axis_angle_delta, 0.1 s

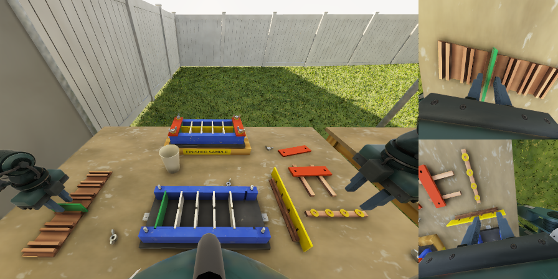R 298 -366 217, 1 0 -100, -100 0 -1, 36. L 360 507 58, -1 0 -100, 100 -1 -1, 25. Base. Head 0 38. Camera 116 0 534, 79 0 -62, 0 -100 0

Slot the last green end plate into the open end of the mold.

right position: 0.0 0.0 0.0
left position: 0.0 0.0 -0.6
base: 0.0 0.0 0.0
